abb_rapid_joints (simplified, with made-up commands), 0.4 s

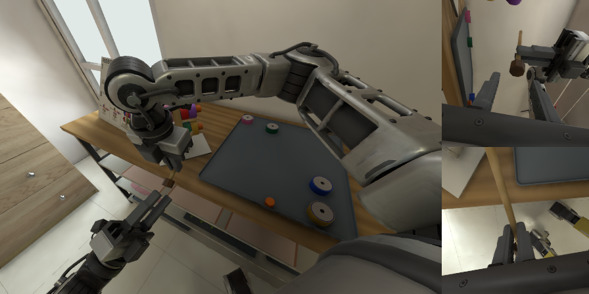R joints 98 17 -88 106 -89 98 130, 385 -22 134, 11 -10 -99, -66 -75 0, 7. L joints -6 42 -39 122 -5 25 -63, 330 28 99, 43 -84 33, -27 23 94, 46. Torso joints 334. Base. Head -23 42. Camera 117 -33 414, 69 -29 -67, -39 -92 0
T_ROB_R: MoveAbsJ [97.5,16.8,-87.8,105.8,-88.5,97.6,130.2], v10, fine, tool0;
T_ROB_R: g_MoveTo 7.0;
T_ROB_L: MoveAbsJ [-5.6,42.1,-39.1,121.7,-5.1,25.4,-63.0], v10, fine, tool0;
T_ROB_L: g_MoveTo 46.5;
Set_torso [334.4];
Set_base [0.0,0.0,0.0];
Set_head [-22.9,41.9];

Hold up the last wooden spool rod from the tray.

T_ROB_R: g_MoveTo 0.0;
T_ROB_L: MoveAbsJ [0.8,39.4,-42.0,120.3,-5.8,21.5,-60.4], v80, fine, tool0;
Set_base [-0.1,0.0,0.0];
